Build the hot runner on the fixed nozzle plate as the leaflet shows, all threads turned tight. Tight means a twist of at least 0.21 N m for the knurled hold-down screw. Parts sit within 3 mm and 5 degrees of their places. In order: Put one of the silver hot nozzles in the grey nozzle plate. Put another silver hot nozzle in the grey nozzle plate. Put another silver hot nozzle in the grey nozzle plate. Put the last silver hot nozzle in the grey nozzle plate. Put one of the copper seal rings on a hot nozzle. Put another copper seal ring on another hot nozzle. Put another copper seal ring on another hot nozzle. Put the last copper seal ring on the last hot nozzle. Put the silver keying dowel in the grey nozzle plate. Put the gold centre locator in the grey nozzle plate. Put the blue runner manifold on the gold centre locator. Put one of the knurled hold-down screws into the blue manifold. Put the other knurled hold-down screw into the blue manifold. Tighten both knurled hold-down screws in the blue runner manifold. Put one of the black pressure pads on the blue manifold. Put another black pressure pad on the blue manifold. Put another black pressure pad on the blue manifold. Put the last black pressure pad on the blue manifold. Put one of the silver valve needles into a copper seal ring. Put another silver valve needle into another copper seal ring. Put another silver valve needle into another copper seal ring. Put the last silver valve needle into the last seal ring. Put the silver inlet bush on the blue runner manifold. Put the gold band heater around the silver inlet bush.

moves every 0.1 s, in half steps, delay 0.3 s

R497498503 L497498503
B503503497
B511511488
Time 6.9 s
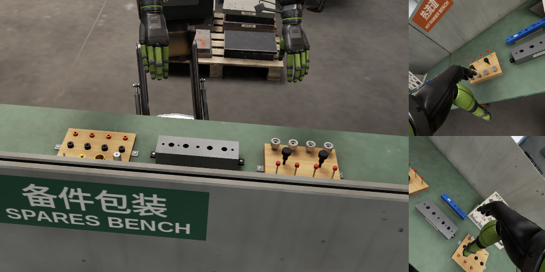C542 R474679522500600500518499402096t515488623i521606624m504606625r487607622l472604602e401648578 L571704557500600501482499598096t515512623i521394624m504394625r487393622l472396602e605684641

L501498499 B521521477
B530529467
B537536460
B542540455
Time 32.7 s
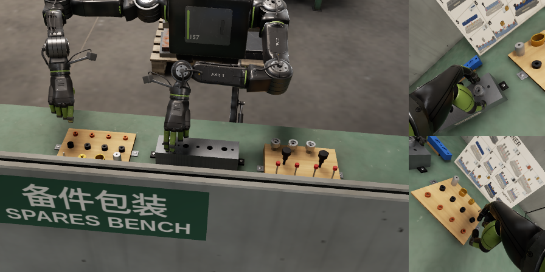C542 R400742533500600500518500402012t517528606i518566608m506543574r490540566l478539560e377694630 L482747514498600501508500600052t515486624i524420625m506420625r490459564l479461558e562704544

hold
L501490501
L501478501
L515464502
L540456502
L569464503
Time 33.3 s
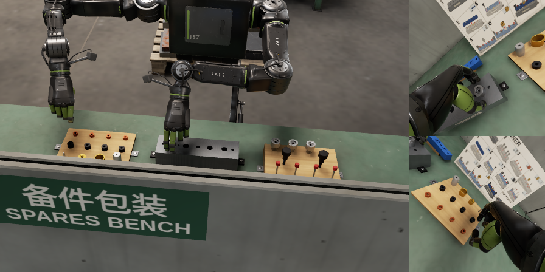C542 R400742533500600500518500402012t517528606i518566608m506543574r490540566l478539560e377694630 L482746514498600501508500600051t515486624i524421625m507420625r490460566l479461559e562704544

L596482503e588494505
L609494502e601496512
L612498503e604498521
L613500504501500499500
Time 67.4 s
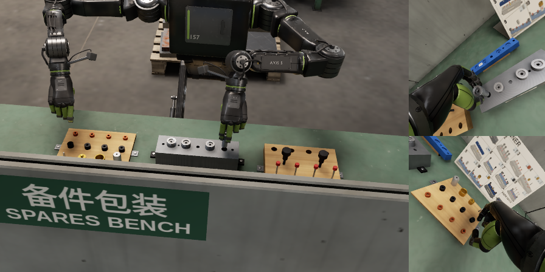C542 R400742533500600500518500402012t517528606i518566608m506543574r490540566l478539560e377694630 L523734510498600505508495600022t515473624i524437625m506436625r490457556l479460552e601692551

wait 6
L503496503
hold
hold
hold
L501502499506500498500
L500508497510500496500
L499512496514500495500
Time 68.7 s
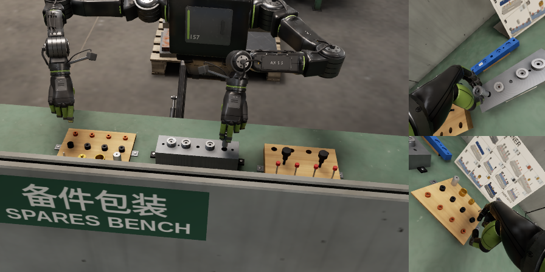C542 R400742533500600500518500402012t517528606i518566608m506543574r490540566l478539560e377694630 L523734510498600505508495600022t515473624i524437625m506436625r490457556l479462554e601692551

L500514494516500497500
L502510496510500499500
L501506499
hold
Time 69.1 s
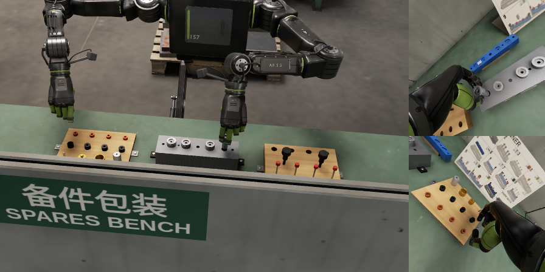C542 R400742533500600500518500402012t517528606i518566608m506543574r490540566l478539560e377694630 L523735510500599510508490599022t515473624i524437625m506436625r490457556l479462554e599693550

L501500501500500500500
L503500500
L503500500497500500500
L503500503490500501500
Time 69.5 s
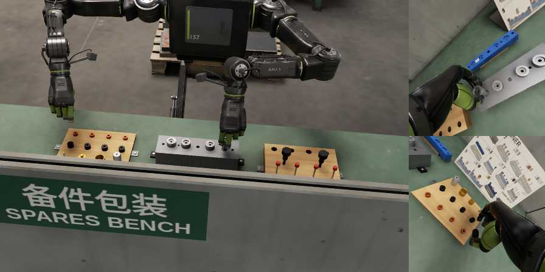C542 R400742533500600500518500402012t517528606i518566608m506543574r490540566l478539560e377694630 L523738509501599517508483598022t515473624i524437625m506436625r490457556l479462554e598694550

L502498509486500502500
L503498513483500502500
L503498513483500502500
L502498509
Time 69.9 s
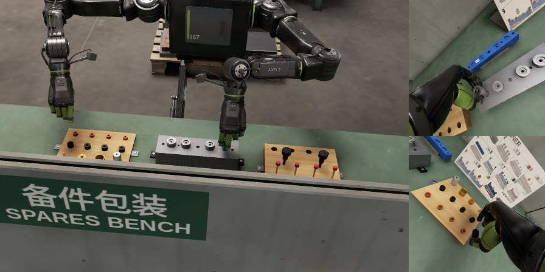C542 R400742533500600500518500402012t517528606i518566608m506543574r490540566l478539560e377694630 L523739509501599514508486599022t515473624i524437625m506436625r490457556l479462554e598694550

hold
hold
L501510501
L503522503
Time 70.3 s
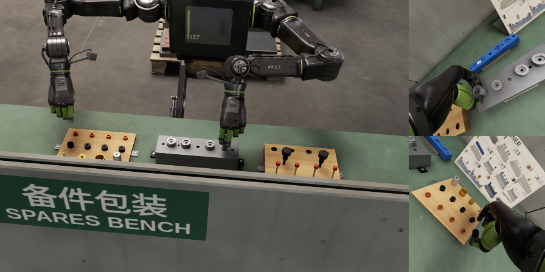C542 R400742533500600500518500402012t517528606i518566608m506543574r490540566l478539560e377694630 L523739510500600503508497600022t515473624i524437625m506436625r490457556l479462554e600695551

L503530503
L501532501e497512500
L501524501e500504500
L503514503e500502500
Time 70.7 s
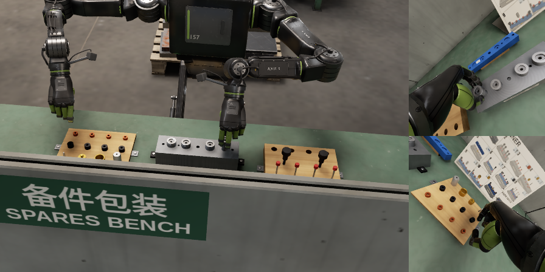C542 R400742533500600500518500402012t517528606i518566608m506543574r490540566l478539560e377694630 L523741510500600504508496600022t515473624i524437625m506436625r490457556l479462554e600696551

Le500502500
hold
hold
R501508501 L503500500t502481494i498510497m500511496
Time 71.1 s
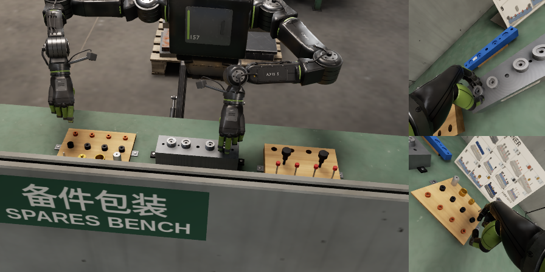C542 R400742533500600500518500402012t517528606i518566608m506543574r490540566l478539560e377695630 L523747510500600504508496600022t515473624i524437625m506436625r490457556l479462554e601698551

R500520503 Lt500493499i499503499m500504499
R500540503 Lt500501500i500499500m500499500
R500556503 Lt500503500i500497500m500497500
R500560503 Lt500504500i500495500m500495500
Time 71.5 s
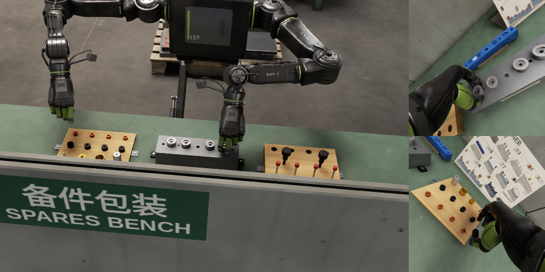C542 R400743533500600500518500402012t517528606i518566608m506543574r490540566l478539560e377695630 L523747510500600504508496600022t515474624i524437625m506436625r490457556l479462554e601698551

R500550503 L503498503t500505500i500491500m500492500r500502503l500500502
R503534503 L503486503r500501503
R504516502 L501472501t500501500i499494500m501494500r500502506l500499504
R501506501 L501450501i499499500m501499500r500500504
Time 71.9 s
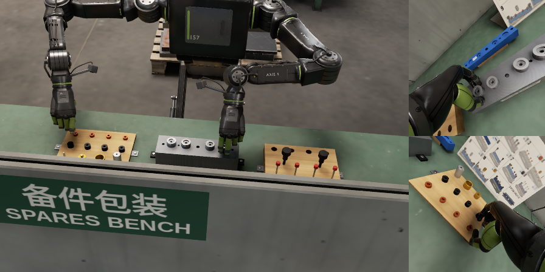C542 R399755533500600500518500402012t517528606i518566608m506543574r490540566l478539560e377696630 L523747510500600504508496600029t515477624i524434625m506433625r490457556l479462554e601698551

L503434500r500500504l500499503
L511428498i500501500m500502500r500500502
L526430493r500500502
L556450482
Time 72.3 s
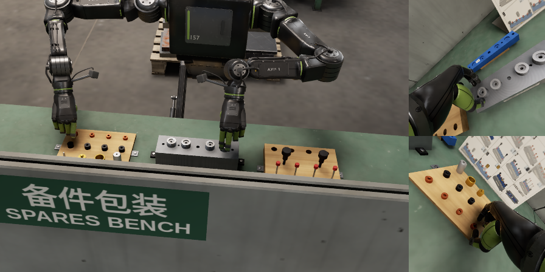C542 R399759533500600500518500402012t517528606i518566608m506543574r490540566l478539560e377697629 L523740510500600504508496600038t515479624i524427625m507426625r490459562l479461558e601696551

L584474474499500501500r500500502e556490533
L600488471r500501501e564496542
L601496469497500500500r500501501e560504543
L601500469r500501501e557506546
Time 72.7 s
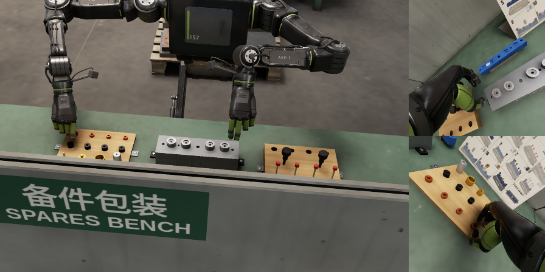C542 R399759533500600500518500402012t517528606i518566608m506543574r490540566l478539560e377697629 L532728507500600503508497600037t515479624i524427625m506428625r490459564l479461559e605690553

L600498468
L601498467
L601498467497498500500
L601498469
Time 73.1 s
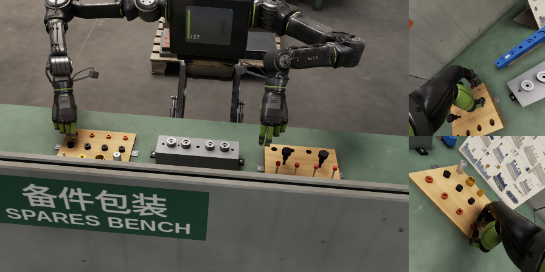C542 R399759533500600500518500402012t517528606i518566608m506543574r490540566l478539560e377697629 L553727500500600502508498600037t515479624i524427625m506428625r490460566l479461559e619690563

L600500471497500500500
L592500472
L579504475
L549512486
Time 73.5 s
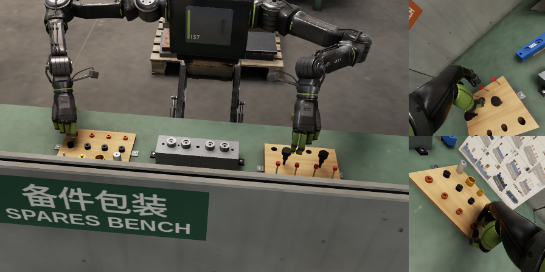C542 R399759533500600500518500402012t517528606i518566608m506543574r490540566l478539560e377697629 L575727493500600501508499600037t515479624i524427625m506428625r490460566l479461559e627692572

L523516496
L506510500
L501504501
hold
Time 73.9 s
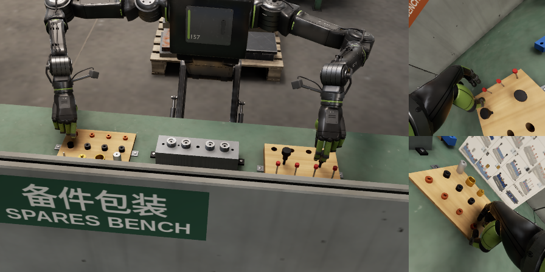C542 R400759533500600500518500402012t517528606i518566608m506543574r490540566l478539560e377697629 L589729488500600501508499600037t515479624i524427625m506428625r490460566l479461559e630693576

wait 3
L499496501
hold
hold
L500498503
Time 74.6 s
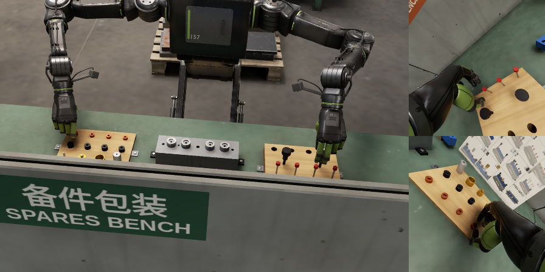C542 R399759533500600500518500402012t517528606i518566608m506543574r490540566l478539560e377697629 L590731488500600501508499600037t515479624i524427625m506428625r490460566l479461559e631694577

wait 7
R501504501
R503512500497502500500
R501514501
R503512503500500500500
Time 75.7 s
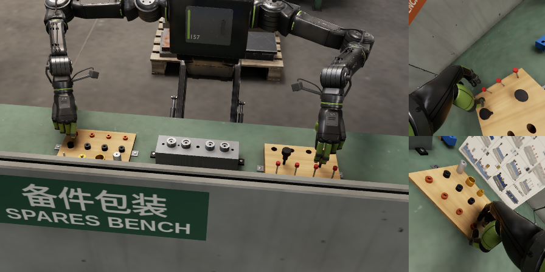C542 R399759533500600500518500402012t517528606i518566608m506543574r490540566l478539560e377697629 L589730488500600501508499600037t515479624i524427625m506428625r490460566l479461559e631694576

R501508501
hold
R500498503
hold
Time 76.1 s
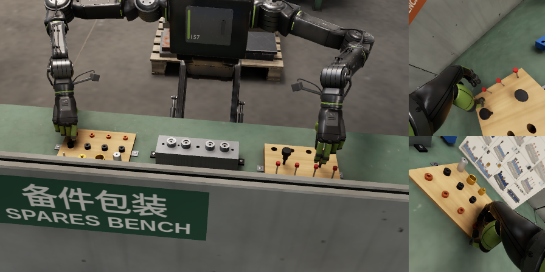C542 R400762533500600499517499402012t517528606i518566608m506543574r490540566l478539560e377697629 L589730488500600501508499600037t515479624i524427625m506428625r490460566l479461559e631694576

hold
hold
Rt500505500i500495500
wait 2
Ri500495500
Rt500497500
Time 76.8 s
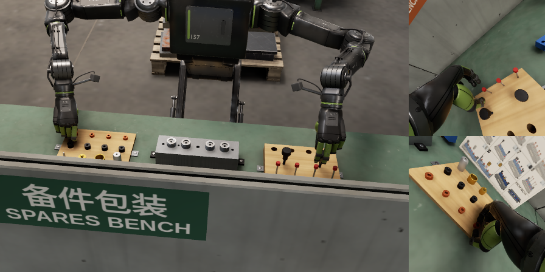C542 R400763533500600499518499402011t517529606i518565608m506543574r490540566l478539560e377697629 L589730488500600501508499600037t515479624i524427625m506428625r490460566l479461559e631694576

Ri500499500
Rt500501499i500499499m500500499r500500499l500500499
Rt501504498i501497498m500500497r500500497l501500497
Rt501506498i501496498
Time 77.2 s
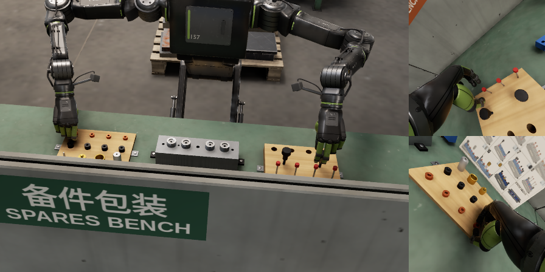C542 R400763533500600499517499402006t517531607i518560608m506543574r490540566l478539560e377697629 L589730488500600501508499600037t515479624i524427625m506428625r490460566l479461559e631694576

Ri501495498m500500497r500500497
Rm500500497r500500497l501500497
Rm500500497
Rm500500497r500500497
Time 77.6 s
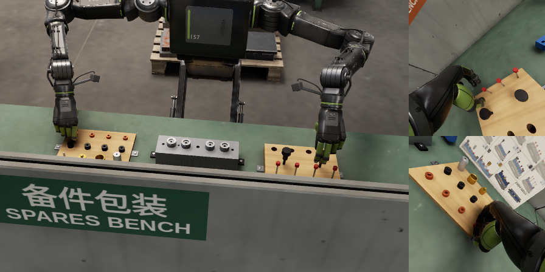C542 R400763533500600499517500402004t518532606i519559607m506543572r490540564l479539557e377697629 L589730488500600501508499600037t515479624i524427625m506428625r490460566l479461559e631694576

Rl501499500
hold
hold
hold
Rl501499500
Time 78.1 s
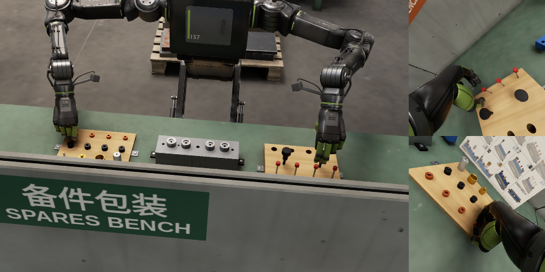C542 R400763533500600499518500402004t518533606i518559607m506543567r491540560l480538555e377697629 L589730488500600501508499600037t515479624i524427625m506428625r490460566l479461559e631694576

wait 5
R501484501
R501468501
R500448500
R501432501
R506422500
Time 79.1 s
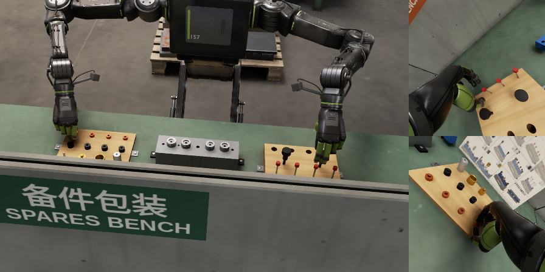C542 R400761533500600499517500402004t518533606i518559608m506543567r491540560l480538555e377697629 L589730488500600501508499600037t515479624i524427625m506428625r490460566l479461559e631694576

R516424500
R544440493500502500500
R576460486500504500500
R598478481500506500500
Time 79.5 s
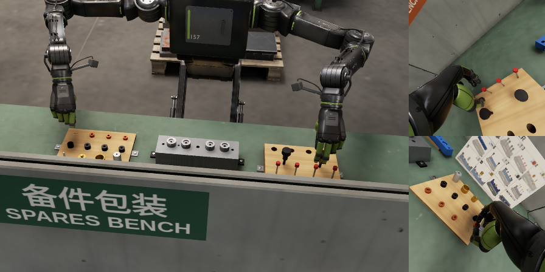C542 R400746533500600499517499402004t518533606i518559608m506543567r491540560l480538555e377695630 L589730488500600500508500600037t515479624i524427625m506428625r490460566l479461559e631694576

R606492481500506500500
R608496480500506500500
R608498480500506500500
R608498480500508500500e533528407
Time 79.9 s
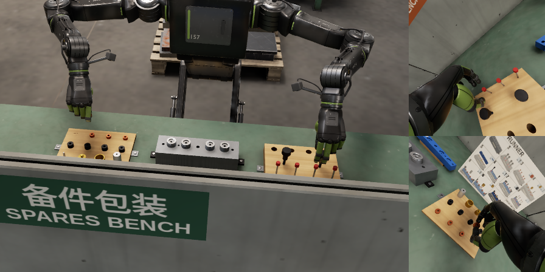C542 R418739530500600499514499401004t518533606i518559608m506543567r491540560l480538555e378698623 L589730488500600501508499600037t515479624i524427625m506428625r490460566l479461559e631694576

R609498481500508500500e543526403 Le501492501
R609498481500506500500e551520401
R606498481500506500500e561520403
R606498481500506500500e571518405
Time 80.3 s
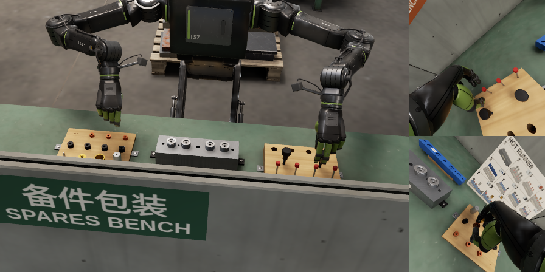C542 R441739525500600499508499400004t518533606i518559608m506543567r491540560l480538555e383705604 L589730488500600501508499600037t515479624i524427625m506428625r490460566l479461559e631694576

R608498480500506500500
R606498481500506500500
R606498481500506500500
R606498481500506500500
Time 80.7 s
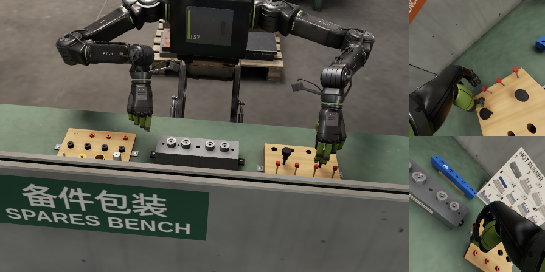C542 R465739520500600500504500400004t518533606i518559608m506543567r491540560l480538555e396709583 L589730488500600501508499600037t515479624i524427625m506428625r490460566l479461559e631693577

R606498481499506501500e599496439
R605498482499506501500e602488447
R605498482500506500500
R605496480499506499500
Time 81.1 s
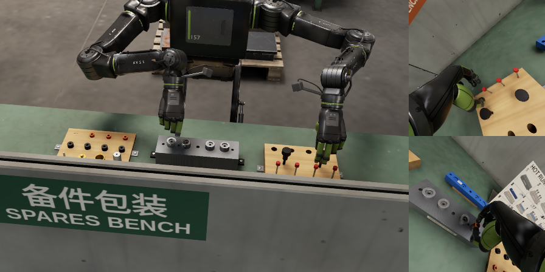C542 R489739515500600501499501400004t518533606i518559608m506543567r491540560l480538555e416711566 L590730488500600501508499600037t515479624i524427625m506428625r490460566l479461559e631693577

R599500482499506499500
R577510488499506499500
R552522492
R523524496
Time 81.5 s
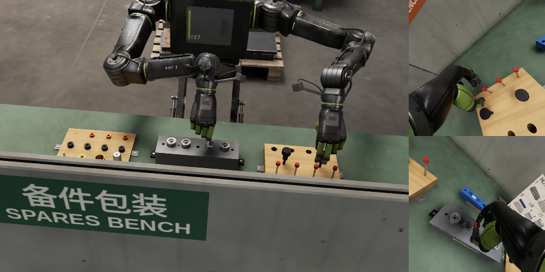C542 R513739511499600501494501400004t518533606i518559608m506543567r491540560l480538555e439709556 L590731488500600501508499600037t515479624i524427625m506428625r490460566l479461559e631693577

R504518502
R497508503
hold
R499498501
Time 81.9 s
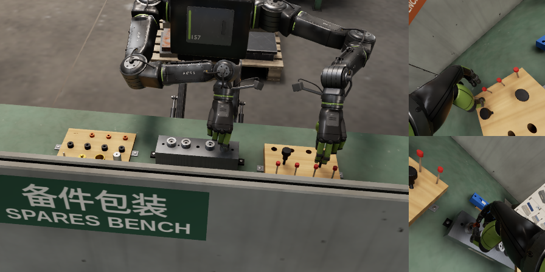C542 R522744509499600501492501400004t518533606i518559608m506543567r491540560l480538555e452711555 L590730488500600501508499600037t515479624i524427625m506428625r490460566l479461559e631693577

hold
hold
hold
hold
R496496504500502500500
